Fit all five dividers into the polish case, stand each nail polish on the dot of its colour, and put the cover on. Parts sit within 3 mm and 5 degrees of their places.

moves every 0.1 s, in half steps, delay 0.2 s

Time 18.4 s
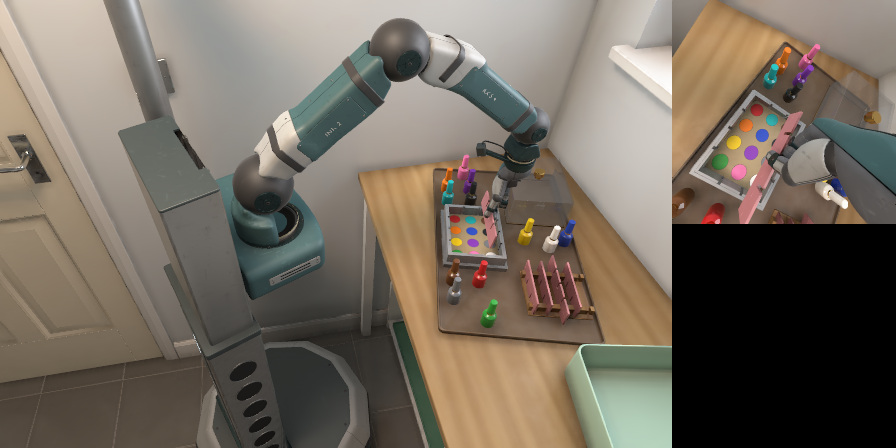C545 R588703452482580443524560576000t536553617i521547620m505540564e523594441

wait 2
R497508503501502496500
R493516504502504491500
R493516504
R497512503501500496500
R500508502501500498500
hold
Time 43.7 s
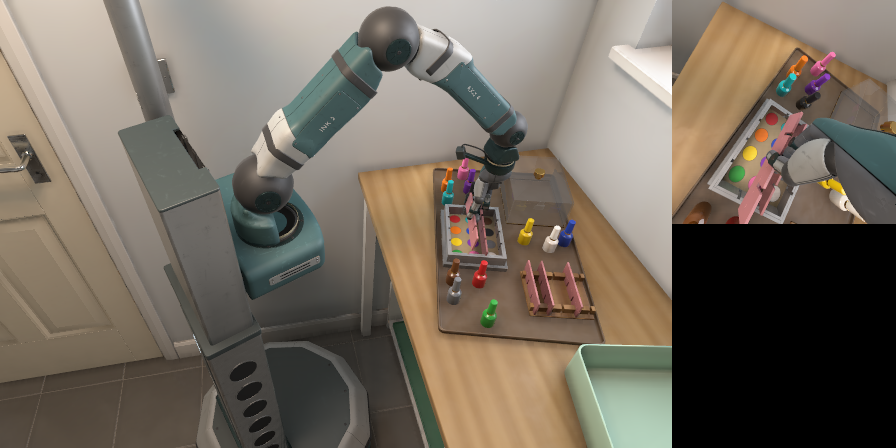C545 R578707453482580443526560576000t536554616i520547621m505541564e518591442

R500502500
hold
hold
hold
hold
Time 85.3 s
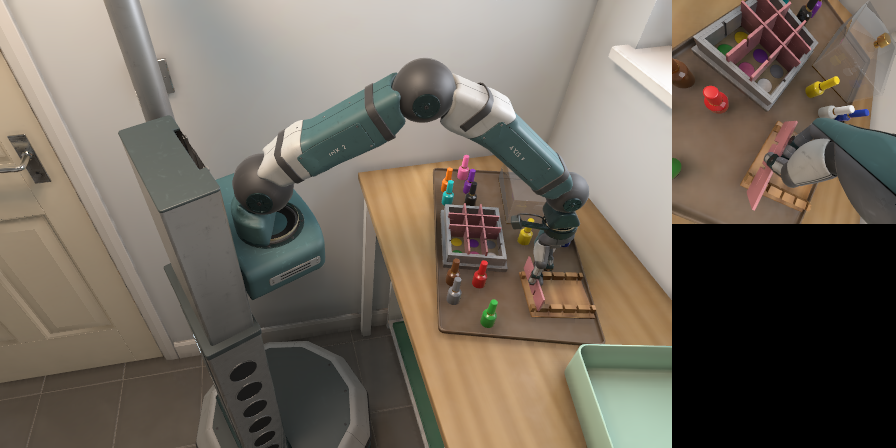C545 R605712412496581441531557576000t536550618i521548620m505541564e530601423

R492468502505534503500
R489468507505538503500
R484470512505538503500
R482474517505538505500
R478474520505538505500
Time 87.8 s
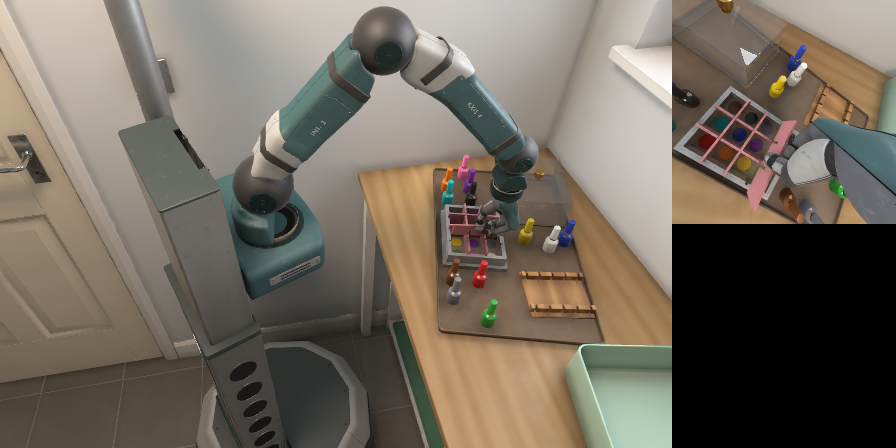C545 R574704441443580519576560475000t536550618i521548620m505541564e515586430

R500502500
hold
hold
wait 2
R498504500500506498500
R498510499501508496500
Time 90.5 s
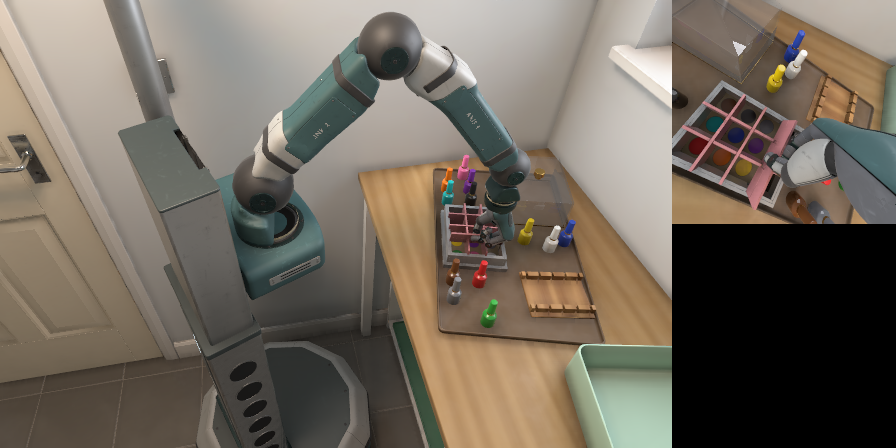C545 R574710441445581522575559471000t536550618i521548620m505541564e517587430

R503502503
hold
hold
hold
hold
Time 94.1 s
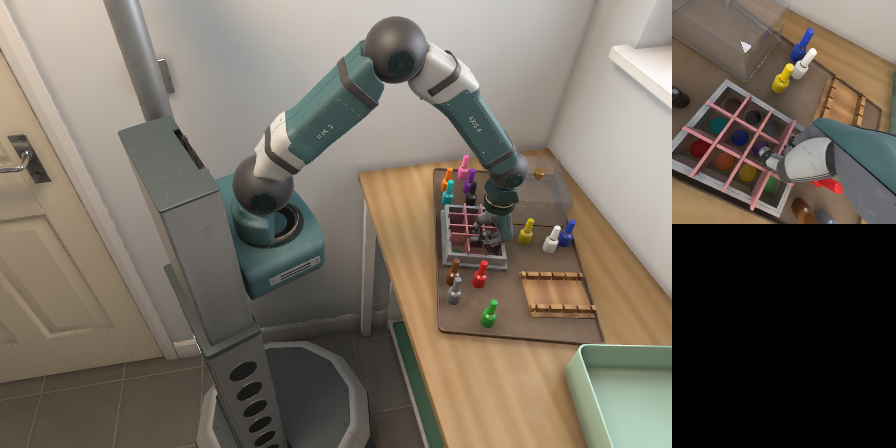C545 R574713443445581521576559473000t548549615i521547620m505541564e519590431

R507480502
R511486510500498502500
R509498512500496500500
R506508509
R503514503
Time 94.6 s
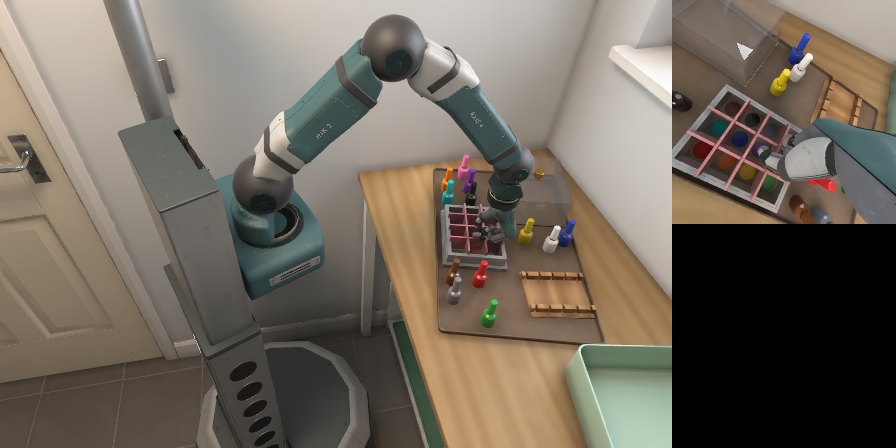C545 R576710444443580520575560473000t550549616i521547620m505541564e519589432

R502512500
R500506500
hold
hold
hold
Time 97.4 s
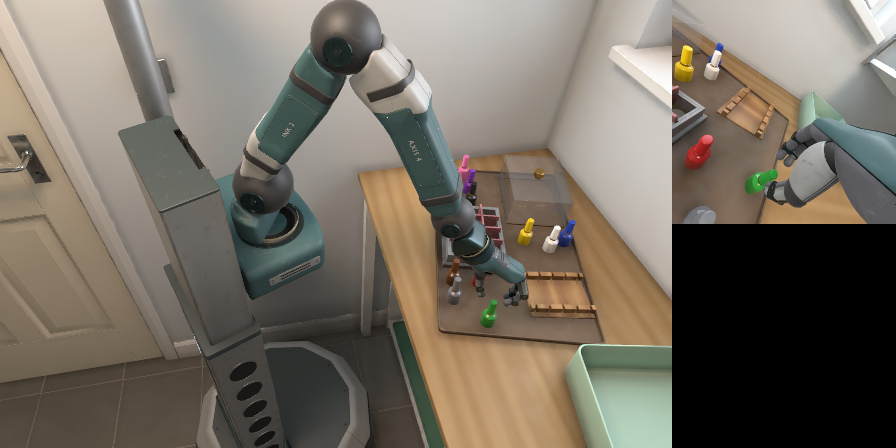C545 R574704397500600500596500472034t515522625i521571626m505571625e500576415

R500524500t500506500i500494500m500495500
R500524500t500505500i500494500m500495500
R500518500t500505500i500494500m500495500
R500510500t500505500i500494500m500495500
R500504500t500505500i500494500m500495500
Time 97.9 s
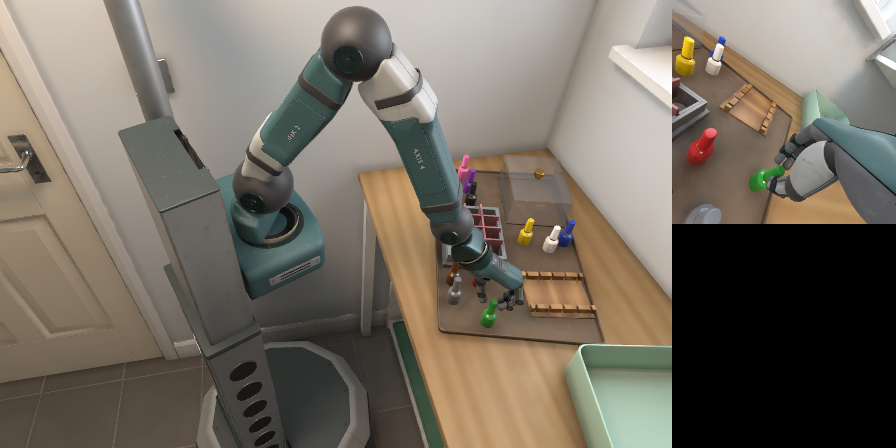C545 R574709397500600500596500472016t515531625i521562626m505563625e504579413

Rt500505500i500494500m500495500
Ri500493500m500495500
Rt500505498i500497498m500499499
Rt501511496i499494497m500498498
Rt502517493i499492495m500496497
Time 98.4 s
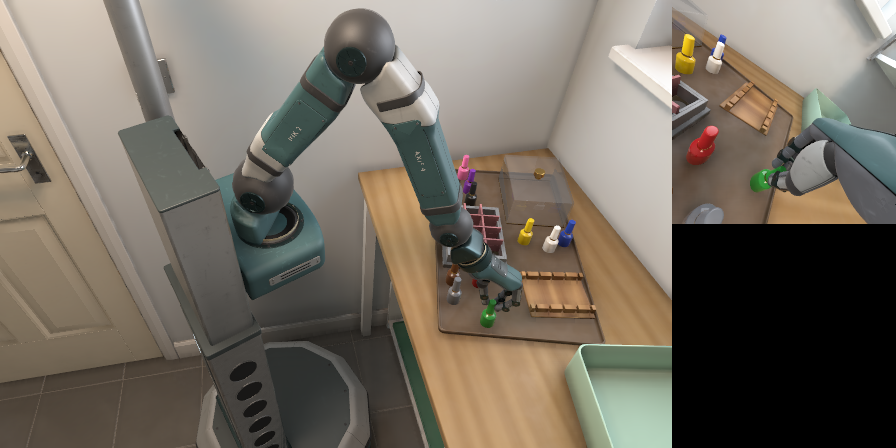C545 R574709397500600500596500472007t515535625i521555626m504559626e504579413

Rt502516494i499491496
Rt501512496i500492497m500494498
R500496500t501509497i500494498m500494498
R499474504500498500500
R498448515500496498500i499495498
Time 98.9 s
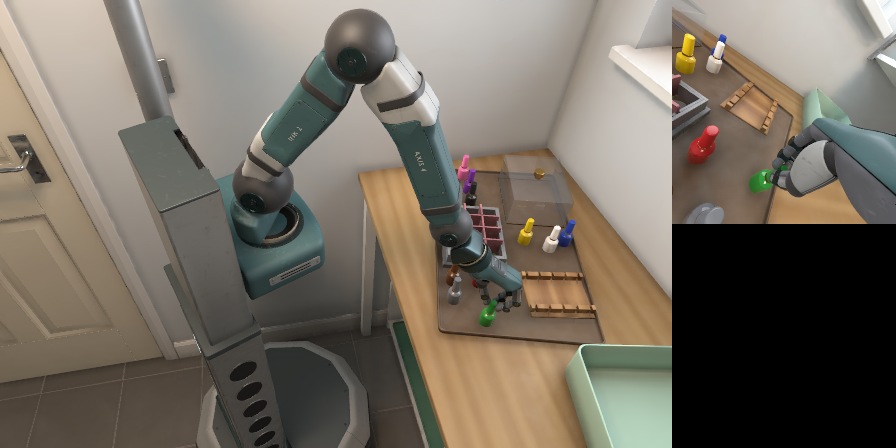C545 R574709397500600500596500472004t515538624i522554625m504560626e504579413

R493432537498490499500
R488428559498484500500t501510497
R488436577498480500500t501511496i499494498m501493497
R485446588500478500500t501513496i499493498
R485458597500476500500t501514495i499492497
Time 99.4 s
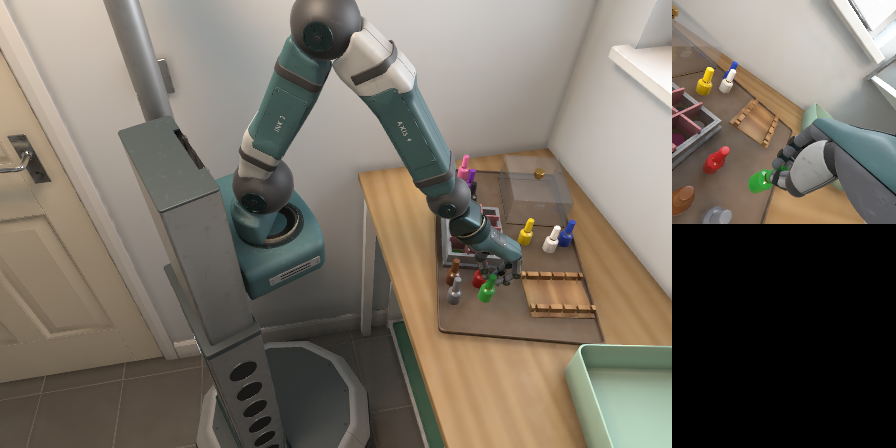C545 R572693408501600499598499483004t515538624i521554625m504560625e490571420

R484468601500474500500m500492496
R485482605500472500500
R483494605500472500500
R484516595500474500500
R486534578500478500500
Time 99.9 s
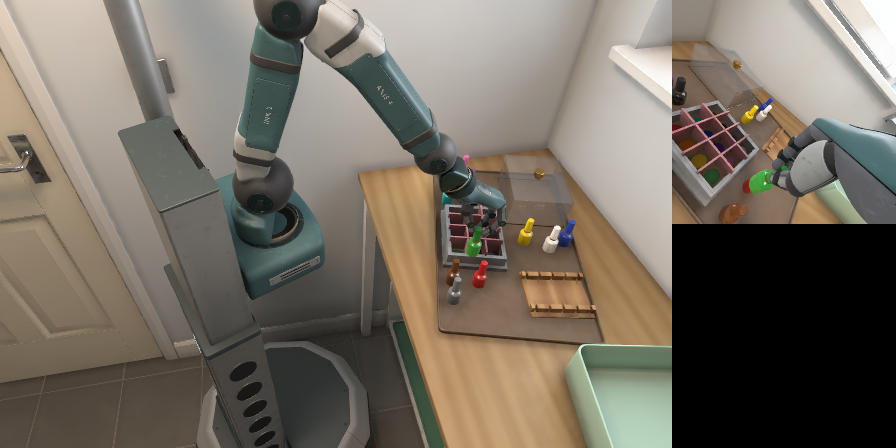C545 R568686433501600498600499506003t515538624i521553625m503559625e480568427

R494540549
R498532523500494500500
R498518509500498500500t501512496i500495498m501493497
Rt500509497i500497499
hold
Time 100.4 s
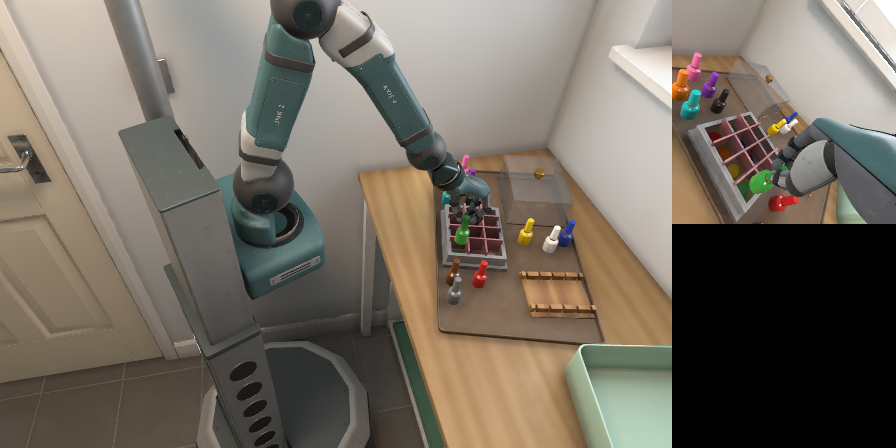C545 R566694443502600497599499517003t515538624i521553625m503559625e486570429

hold
R500520500t500510497i499496498
R500540500501500498500
R500552500t500511496i499495498
R500548500
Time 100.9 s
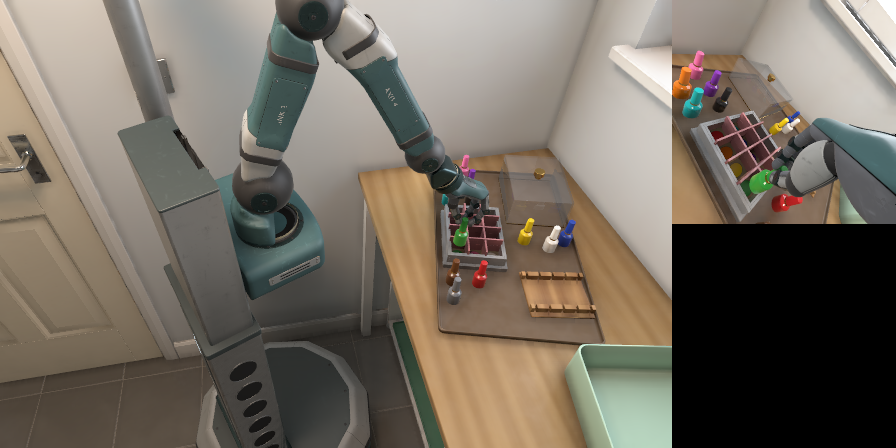C545 R566698444502600498599498517004t515537624i521554625m503559625e490571430

R500534500
R502520500
hold
R500502500
hold
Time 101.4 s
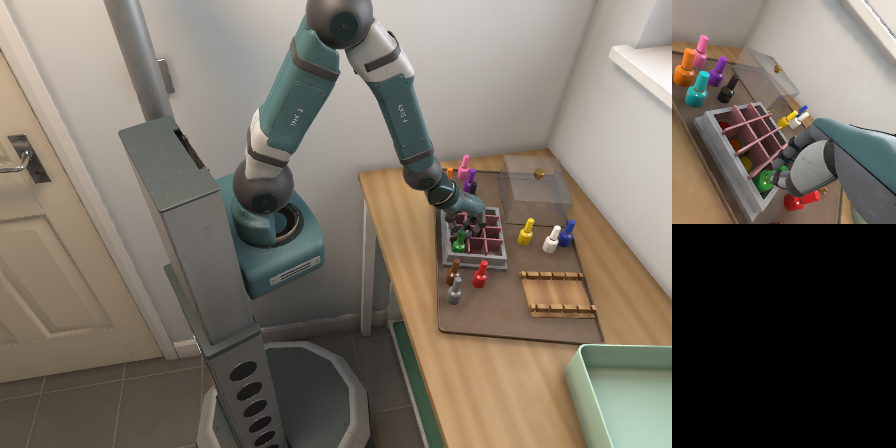C545 R566706444503600498599498517004t515537624i521554625m503559625e498575431

hold
Rt500508498i500497499m501494498
Rt500503499i500499499m500498499
Rt500499500i500501500m500501500
Rt500497500i500503500m500503500
Rt500495500i500505500m500505500
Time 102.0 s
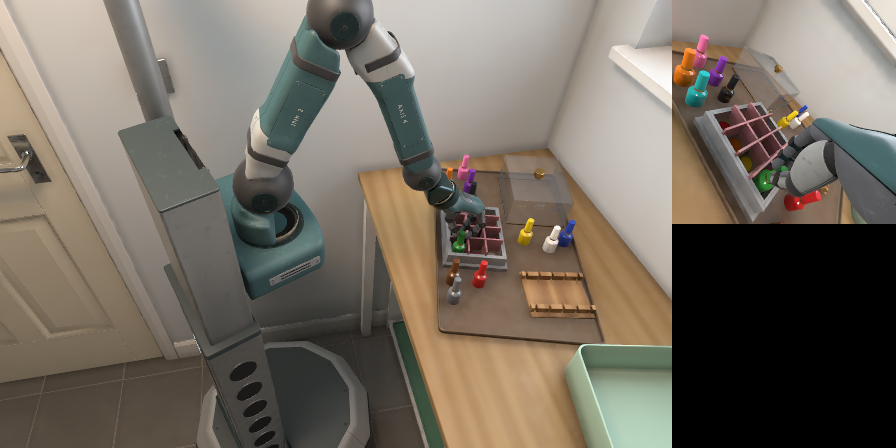C545 R566706444503600498599498517006t515536624i521554625m503560625e498575431

Rt500492500i500511501m500507500
Rt500494500i500509501m500503500
hold
Ri500501500
Rt501500500m501499500
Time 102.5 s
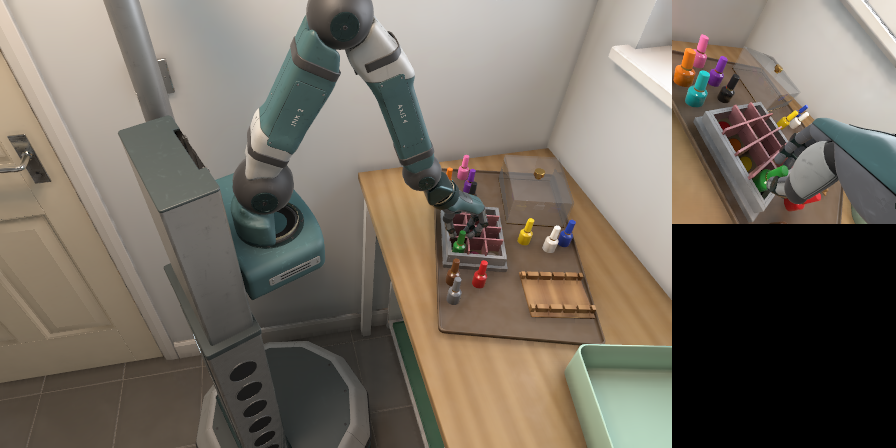C545 R566706444503600498599498517022t515528624i521565625m503566625e498575431

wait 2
R506478500t500494500i500506500m500506500
R517460504
R548460511i500505500
R579476519502500501500
R599490525
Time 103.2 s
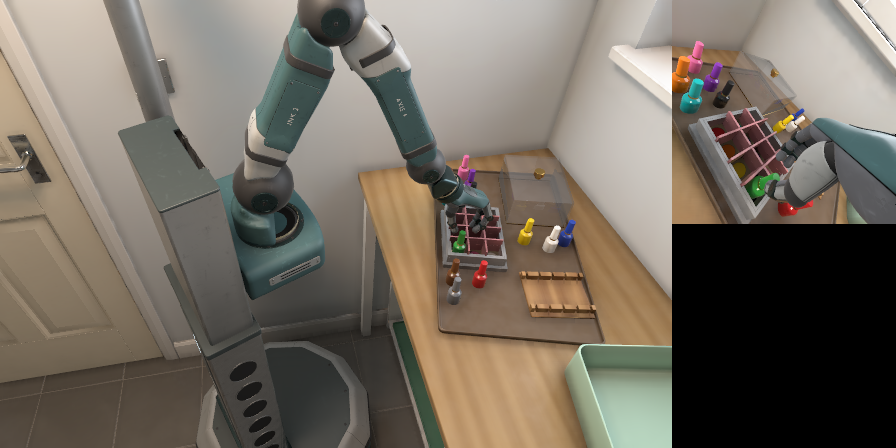C545 R571700445503600498599497517033t515523624i521571625m504571625e495573431

R601496526500500502500
R599502527
R599506527502500500500
R595514526502500500500
R582518523
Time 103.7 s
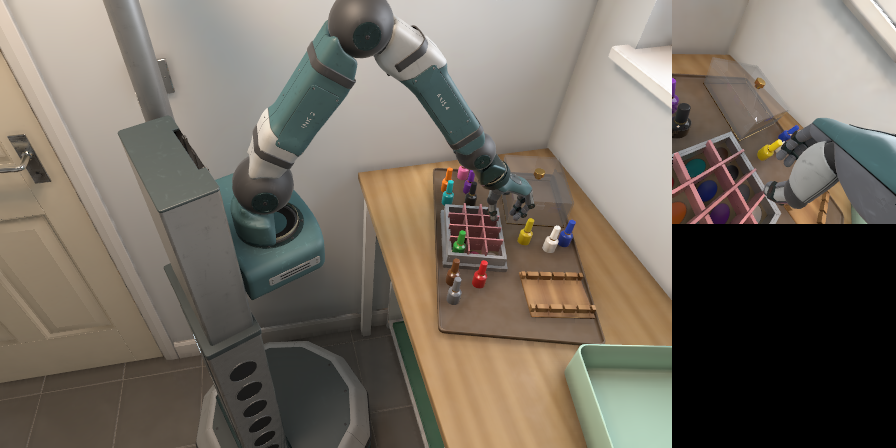C545 R597699451501600499599500517034t515523624i521571625m504571625e509582434

R555518515500500500500
R529516507
R511510503
hold
R502502500
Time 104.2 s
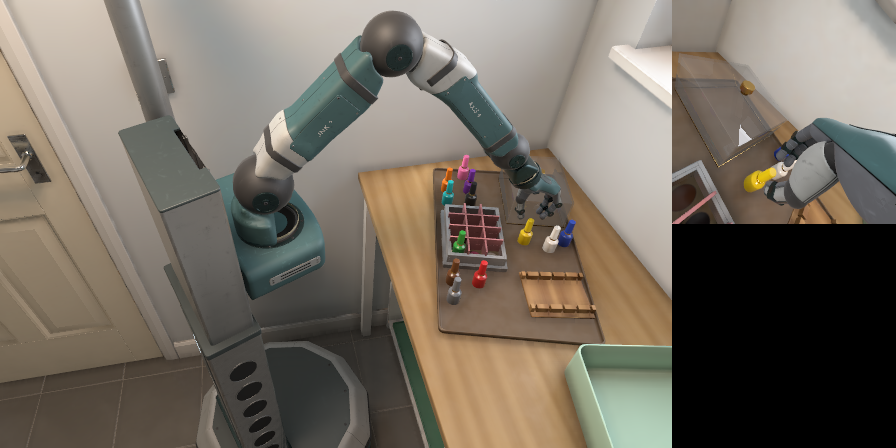C545 R610703455500600500599500517034t515523624i521571625m504571625e519590436

hold
R500500500
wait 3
R500508502t500505500i500495500m500495500
R500518502
R500524502i500495500m500495500
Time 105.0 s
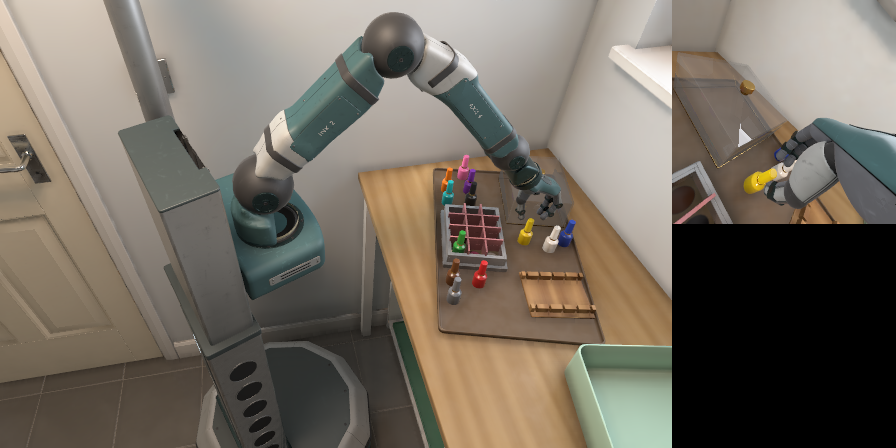C545 R610704455500600500599500517033t515523624i521571625m504571625e519590436

R500524502t500503500i500495500m500495500
R500518500t500503500i500495500m500495500
R500510500500500500500t500503500i500495500m500495500
R500504500t500504500i500495500m500495500
Ri500495500m500495500
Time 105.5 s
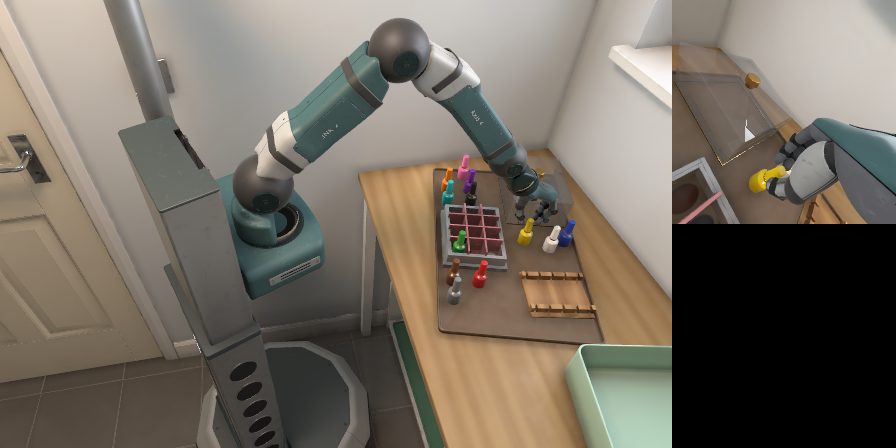C545 R610709455500600500599500517019t515529624i521562626m504563625e522593436

Rt500504500i500494500m500494500
Rt500504500i500494500m500494500
Rt500499500i500494499m500499499
Rt500503499i500497499m500498499
Rt501510497i499495498m500497498
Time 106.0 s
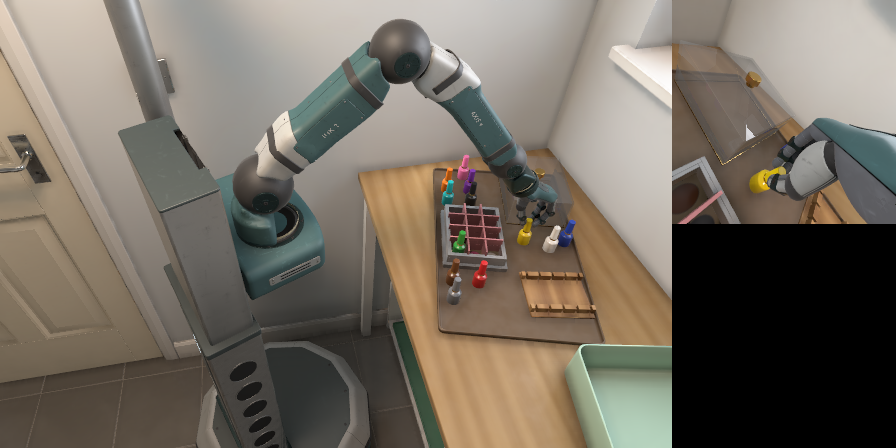C545 R610709455500600500599500517008t515532625i521555626m504556626e522593436

Rt501513496i499495497
R498496500m500496498
R494472500t501511497i500493497
R483444498i500493498m500495498
R456426497500498500500
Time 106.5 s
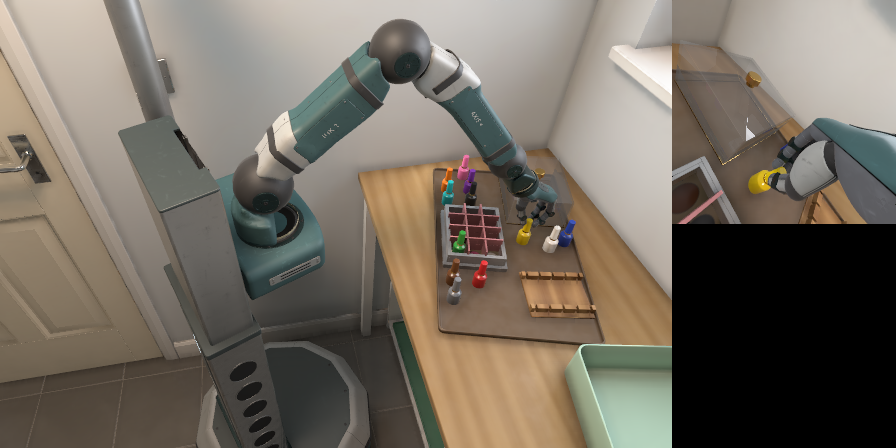C545 R610709455500600500599500517006t515534624i521554625m504556625e521591436

R431424497498496499500
R412436495498496499500
R400450496498496500500t501512496i499493497m501494497
R394466496498494500500t501514496i499492497
R391480494498494500500t501515495m501493497
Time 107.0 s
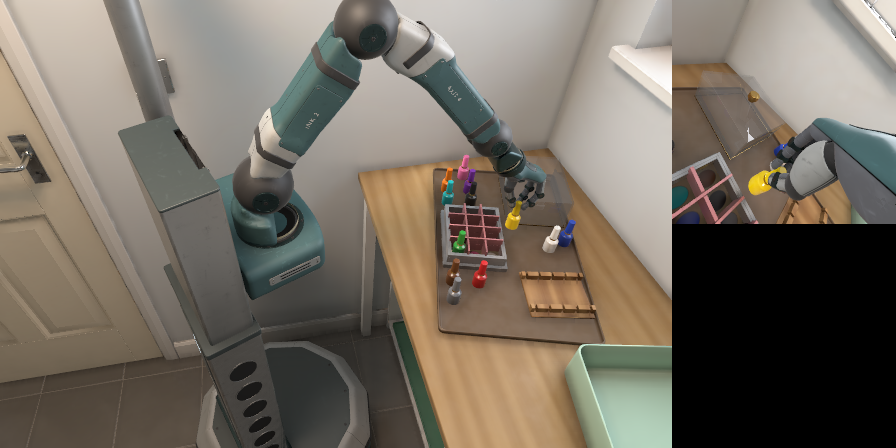C545 R594691454502600499598499519005t516534624i522553625m503556626e501576434

R398502495498494500500
R410520496499494502500
R444530498499496502500
R475530500
R494520501t500509497i499494497m501494497
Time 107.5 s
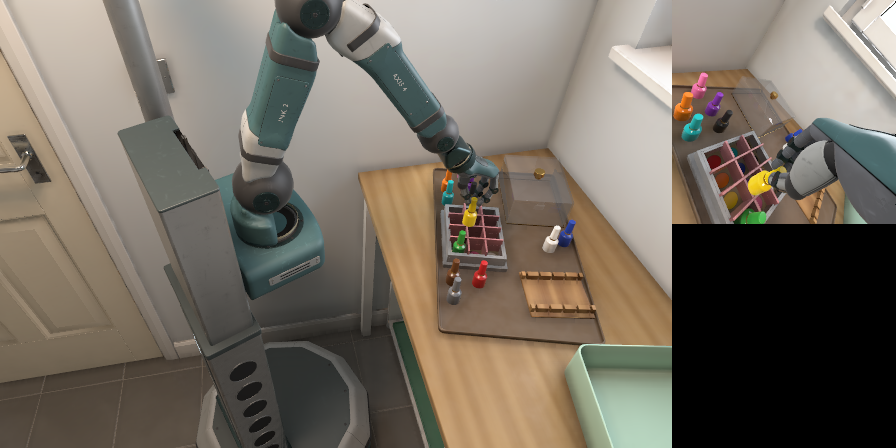C545 R569690453502600498597499524005t516535624i522553625m504556626e486570432

hold
Ri499495498
hold
R500502500
R502518501501502498500
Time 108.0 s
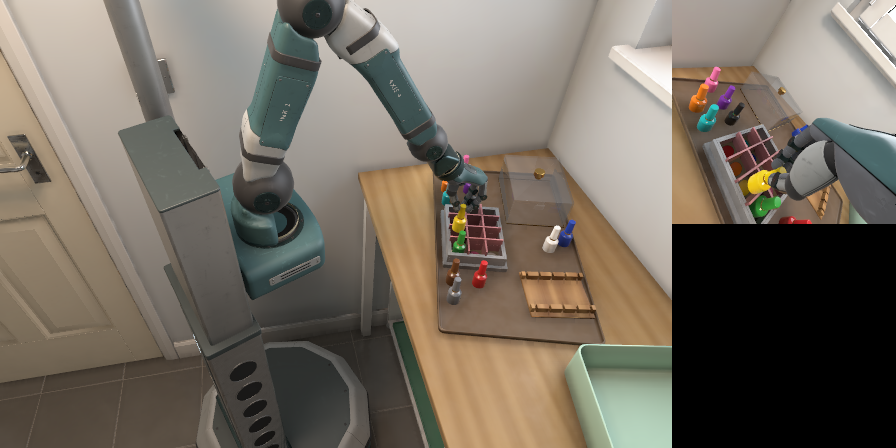C545 R567694453501600498597499525005t515534624i521553625m504556626e488571432

R504536501503502495500
R504548501503502497500
R502550500
R500538500
R500522500500500500500
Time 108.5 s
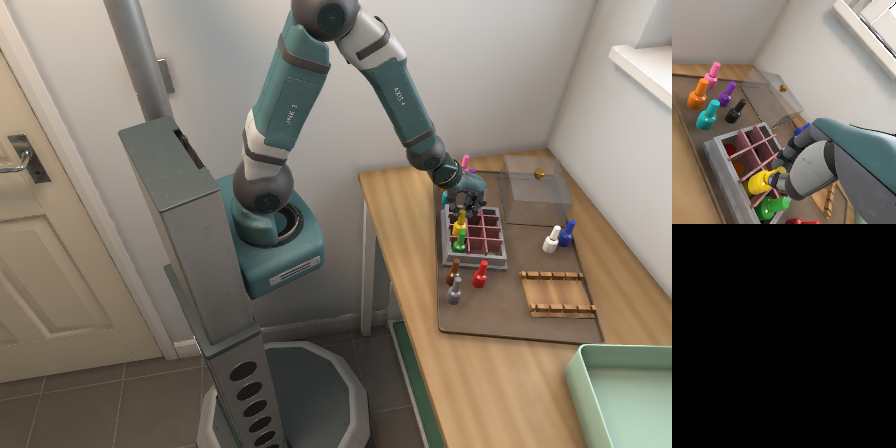C545 R568701453503600499597497523005t515534624i521553625m504556626e496574434

R500508500
hold
hold
R500500500t500508498i499496499m500496498
Rt500503499i500499499m500499499
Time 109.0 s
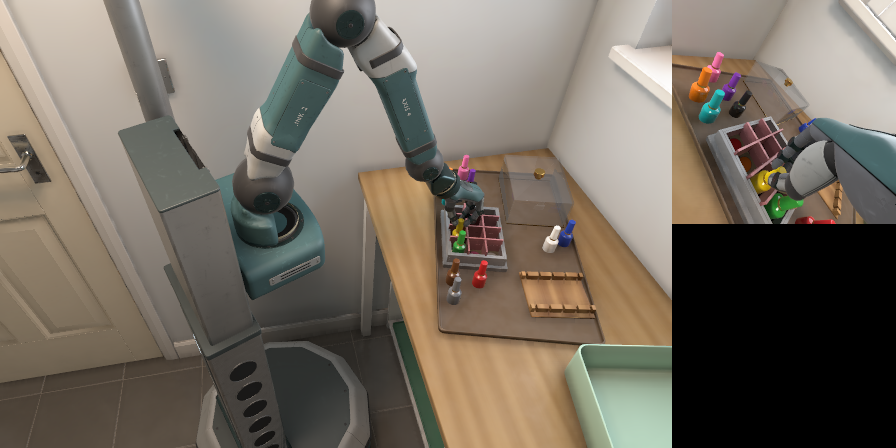C545 R568706453503600499597497523005t515534624i521553625m504556626e499576435

Rt500499500i500501500m500501500
Rt500497500i500503500m500503500
Rt500495500i500505500m500505500
Rt500492500i500511500m500509499
Rt500496500i500509500m500507499
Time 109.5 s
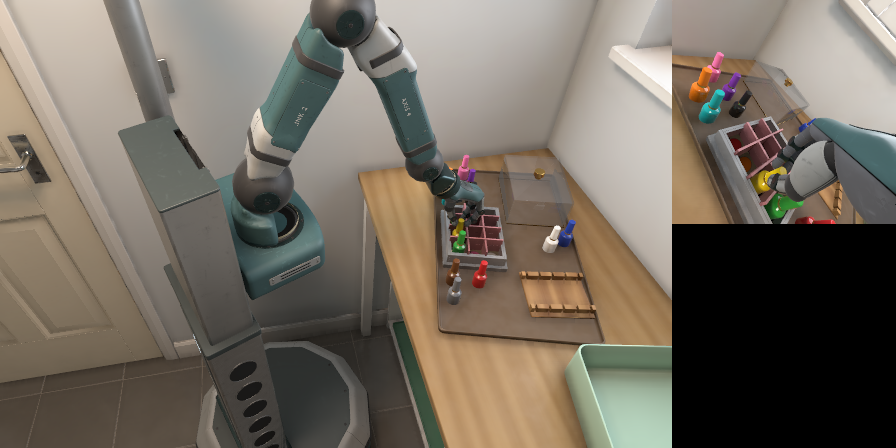C545 R568706453503600499597497523012t515531624i521557625m504560626e499576435

Rt500499500m500503500
Rt500502500
hold
hold
R500478508500498500500t500494500i500506500m500506500
R502458524500494500500
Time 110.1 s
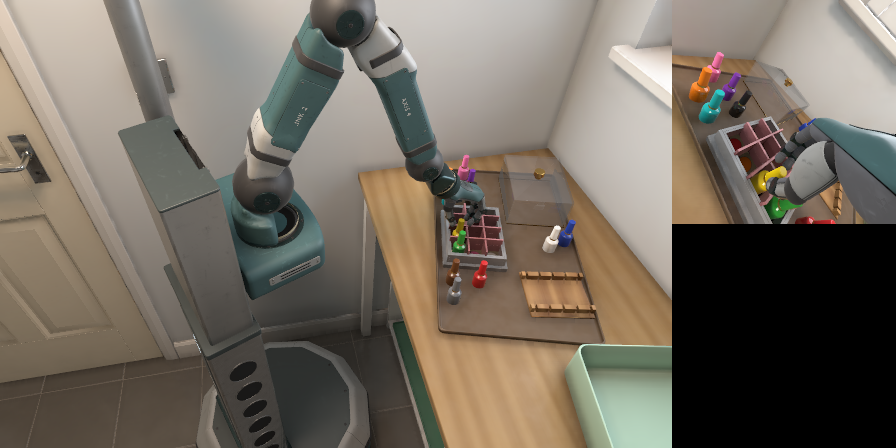C545 R568706453503600499597497523022t515528624i521565625m504565625e499576435

R502460559500486502500
R502476592500480502500
R505490612500476502500
R504498616500476502500
R505504618500476502500
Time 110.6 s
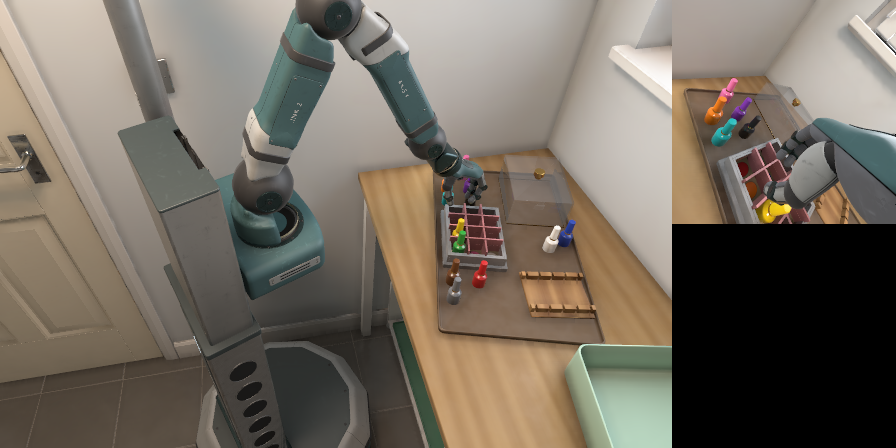C545 R569698470502600500593498536034t515522624i521571625m504571625e495574439

R505508618500478502500
R503514613500480502500
R501518603500484502500
R499518572502488501500
R498518542
